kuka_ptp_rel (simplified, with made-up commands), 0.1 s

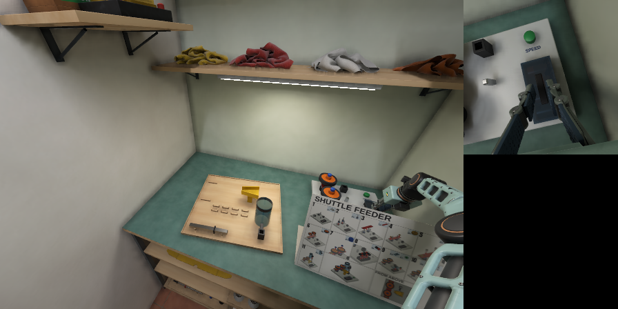R joints 40 74 32 45 -24 45 -22, 745 -325 86, 41 -1 -91, 0 -100 1, 24. Torso joints 401. Base. Camera 3 165 756, 78 28 -56, 33 -94 0

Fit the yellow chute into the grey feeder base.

PTP_REL {A1 0.92, A2 -0.41, A3 2.53, A4 0.40, A5 -2.88, A6 0.89, A7 1.30}
